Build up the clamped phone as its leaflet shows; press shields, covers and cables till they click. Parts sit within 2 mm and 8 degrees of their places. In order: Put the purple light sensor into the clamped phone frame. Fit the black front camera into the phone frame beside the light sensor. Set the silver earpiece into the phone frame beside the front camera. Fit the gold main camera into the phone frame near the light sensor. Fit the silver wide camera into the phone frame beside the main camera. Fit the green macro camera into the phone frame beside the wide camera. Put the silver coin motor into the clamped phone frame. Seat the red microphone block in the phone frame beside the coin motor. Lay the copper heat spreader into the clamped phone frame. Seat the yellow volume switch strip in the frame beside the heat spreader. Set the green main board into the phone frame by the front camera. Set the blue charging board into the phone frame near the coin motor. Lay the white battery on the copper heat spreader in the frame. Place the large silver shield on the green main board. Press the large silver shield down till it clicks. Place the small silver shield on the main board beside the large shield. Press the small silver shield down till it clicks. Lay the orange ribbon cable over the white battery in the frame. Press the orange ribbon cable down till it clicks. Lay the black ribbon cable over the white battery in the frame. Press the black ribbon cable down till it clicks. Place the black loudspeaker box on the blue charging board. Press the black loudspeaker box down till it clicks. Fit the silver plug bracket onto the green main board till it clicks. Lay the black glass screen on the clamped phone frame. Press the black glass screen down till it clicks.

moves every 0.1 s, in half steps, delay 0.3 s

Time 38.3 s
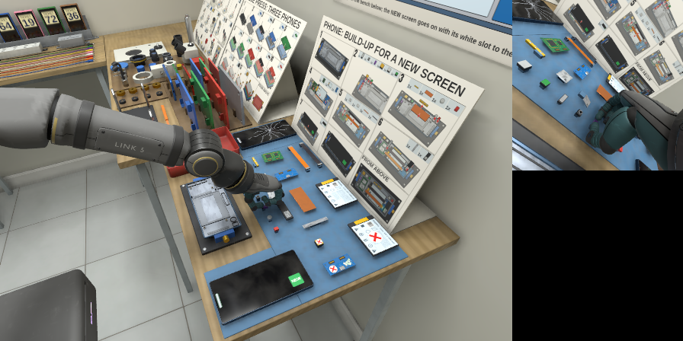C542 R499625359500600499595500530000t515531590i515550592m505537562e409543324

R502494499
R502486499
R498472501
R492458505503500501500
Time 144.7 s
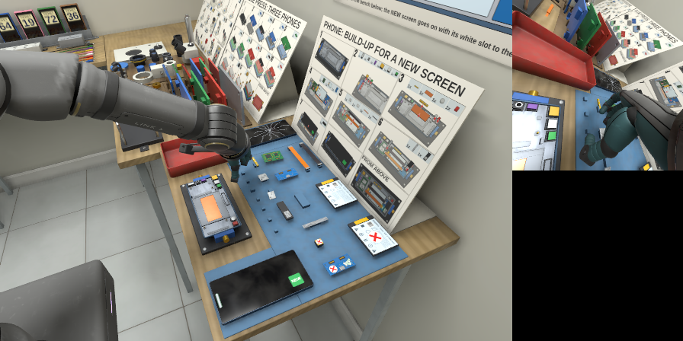C542 R488617385501600499518501598026t513512591i513566592m505536562e426535322

R530524554500442500500e589614519
R520530537501460502500
R511526521503476501500
R504514509503490501500
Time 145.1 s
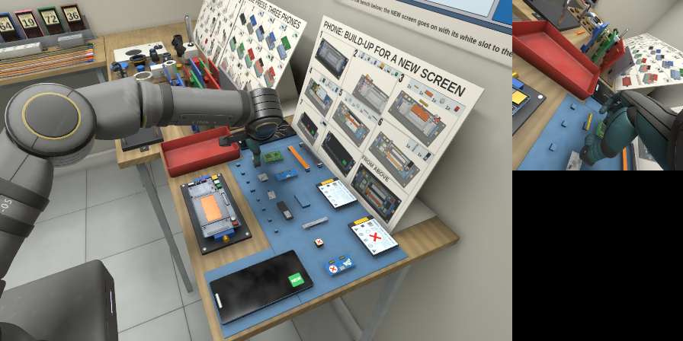C542 R495619396501600499476501597026t513512591i513566592m505536562e440555330

R502506503
hold
hold
hold
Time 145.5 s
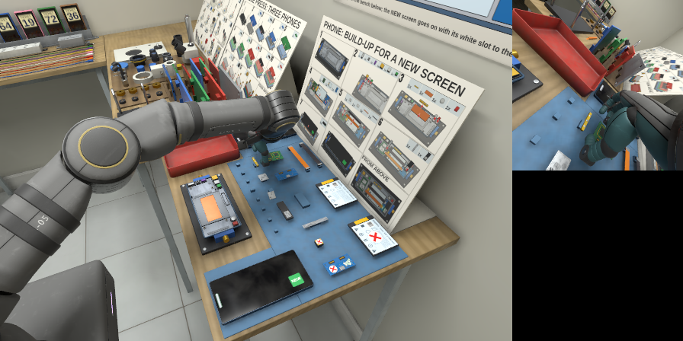C542 R496623399501600500466500594026t513512591i513566592m505536562e446563329

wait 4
R501496497
hold
hold
hold
R497502499
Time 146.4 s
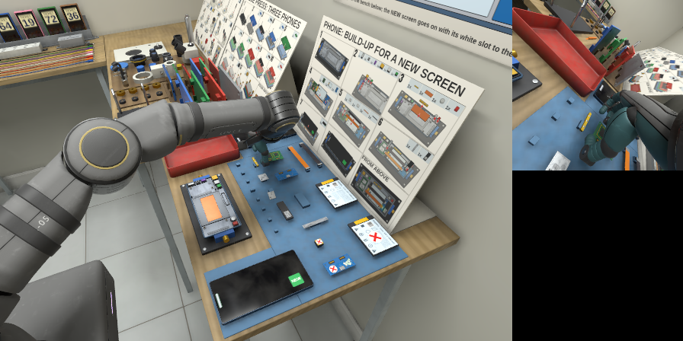C542 R496622399501600500466500594026t513512591i513566592m505536562e446563329

R493506500
R488514500500498500500
R487518501
R493518500
R497512499
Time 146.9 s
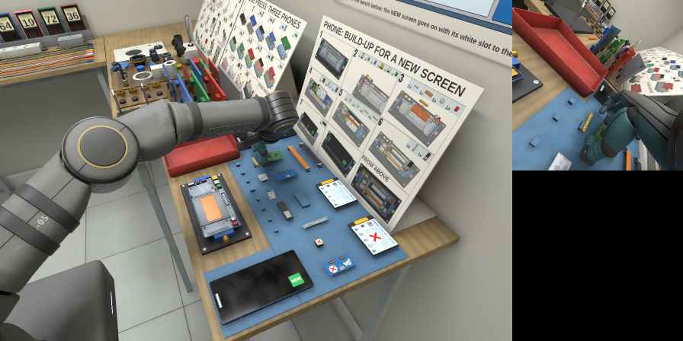C542 R495624400501600500466500594026t513512591i513566592m505536562e445562330

hold
hold
hold
hold
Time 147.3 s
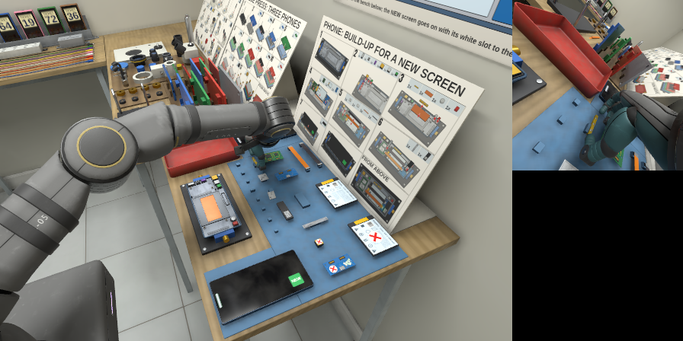C542 R494626400501600500466500594026t513512591i513566592m505536562e444563330

hold
Rt501505500i501495500
hold
Ri501495500
Ri500495500
Rt499497500i500495500
Ri500495500
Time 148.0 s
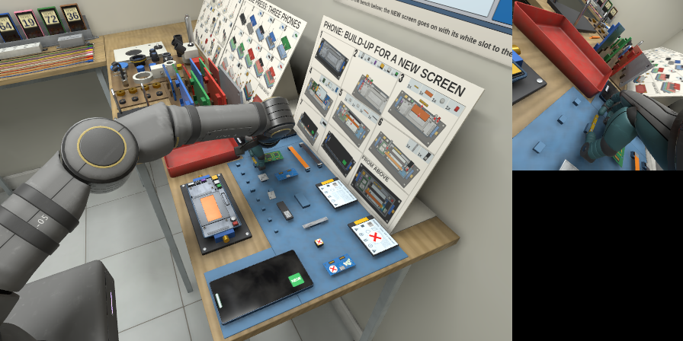C542 R494626400501600500466500594021t514516591i514562592m505536562e444563330

Rt500500499i500499499
Rt500503499i500498499m500500498
Rm500500497
hold
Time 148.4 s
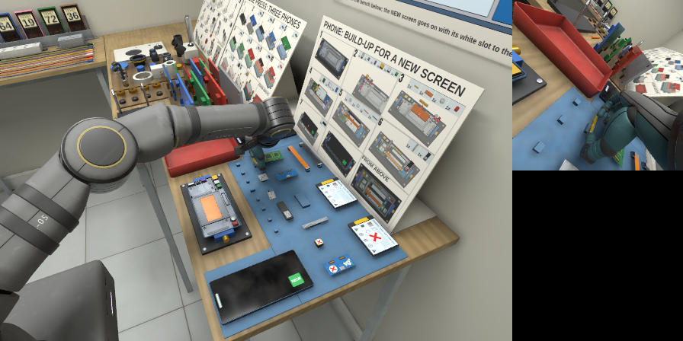C542 R494626400501600500466500594021t513514591i514557592m505536562e444563330

R499496498m500500497
R499490498
R501474497
R500456496
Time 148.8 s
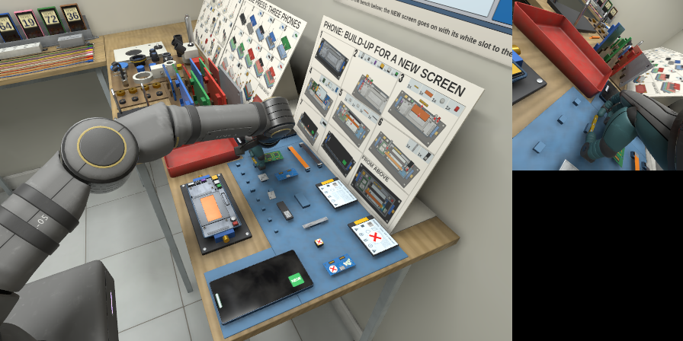C542 R494626400501600500466500594019t513515591i514559592m505536559e444563330

R497448485499500503500
R489456469497500507500
R481474441493500512500
R471488414489500517500e461454499
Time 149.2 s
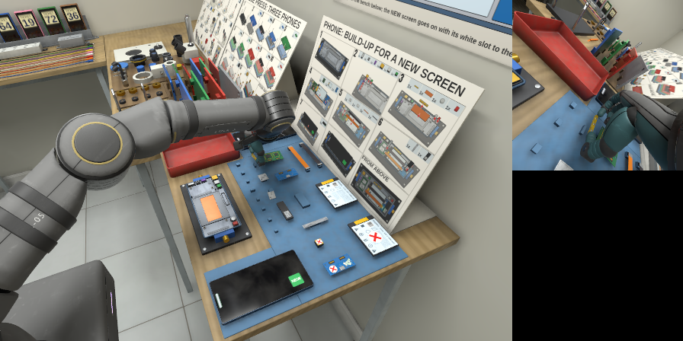C542 R494620399500600500466500594019t513516591i514559592m505536558e443560330

R462496394487500520500e456452498
R460498383485502521500
R461498385485502521500
R464500397487500520500
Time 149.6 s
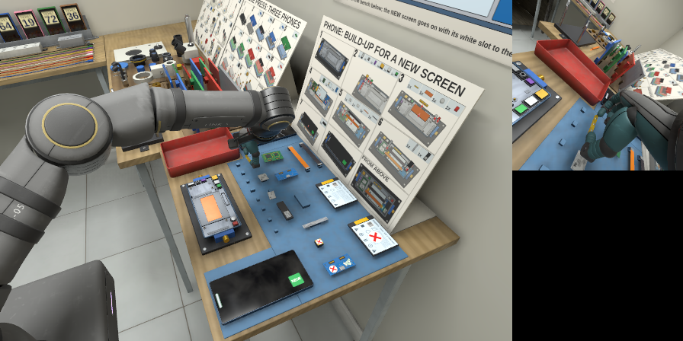C542 R488617384490599494466502594019t513516591i514559592m505536558e437552329

R472500420489500517500
R482500447492500510500
R491498472494500506500
R497498488
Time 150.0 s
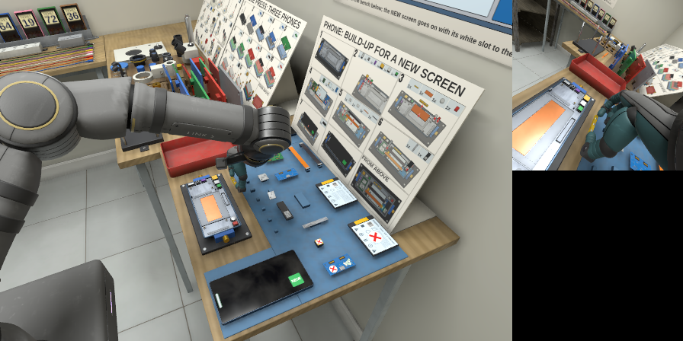C542 R481617368480597488466504594019t513516591i514559592m505536558e433545327

hold
hold
hold
hold
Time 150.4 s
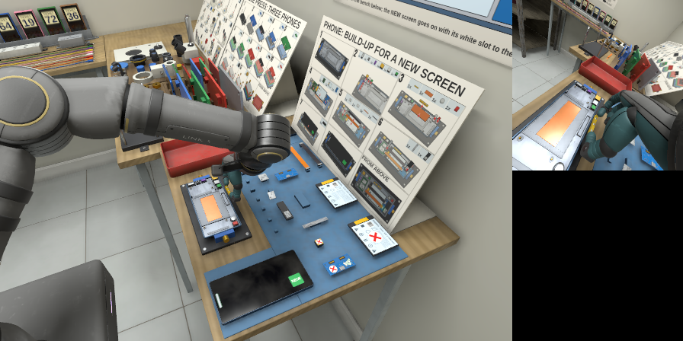C542 R480617365478596486466506594019t513516591i514559592m505536558e432544327

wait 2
R499502498
R498506497
R492512495500502500500
R490516495500504500500
R490514495
R493510497
